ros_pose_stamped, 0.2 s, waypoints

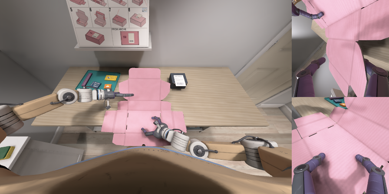R 291 -14 857, 54 58 -61, 75 -66 2, 80, tips 0 -48 146, 0 48 146. L 446 114 967, 33 -85 -42, 56 53 -64, 82, tips 0 50 146, 0 -48 147. Base. Head 0 56. Camera 85 1 1473, 56 0 -83, 0 -100 0
right_pose: {position: {x: 0.2906, y: -0.0145, z: 0.8574}, orientation: {x: -0.817, y: -0.373, z: -0.407, w: 0.171}}
right_gripper: {position: 0.0801}
right_thumb: {thumb_x: 0.0000, thumb_y: -0.0485, thumb_z: 0.1463}
right_index: {index_x: 0.0000, index_y: 0.0483, index_z: 0.1462}
left_pose: {position: {x: 0.4458, y: 0.1138, z: 0.9667}, orientation: {x: 0.179, y: 0.823, z: -0.452, w: 0.296}}
left_gripper: {position: 0.0816}
left_thumb: {thumb_x: 0.0000, thumb_y: 0.0505, thumb_z: 0.1462}
left_index: {index_x: 0.0000, index_y: -0.0477, index_z: 0.1469}
base: {forward: 0.0000, left: 0.0000, turn_left: 0.000}
head: {pan: 0.002, tilt: 0.978}

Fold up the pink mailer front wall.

right_pose: {position: {x: 0.2903, y: -0.0152, z: 0.8527}, orientation: {x: -0.820, y: -0.371, z: -0.400, w: 0.176}}
right_gripper: {position: 0.0799}
right_thumb: {thumb_x: 0.0000, thumb_y: -0.0482, thumb_z: 0.1464}
right_index: {index_x: 0.0000, index_y: 0.0483, index_z: 0.1473}
left_pose: {position: {x: 0.4163, y: 0.1167, z: 0.9775}, orientation: {x: 0.291, y: 0.791, z: -0.436, w: 0.316}}
left_gripper: {position: 0.0779}
left_thumb: {thumb_x: 0.0000, thumb_y: 0.0465, thumb_z: 0.1462}
left_index: {index_x: 0.0000, index_y: -0.0479, index_z: 0.1469}
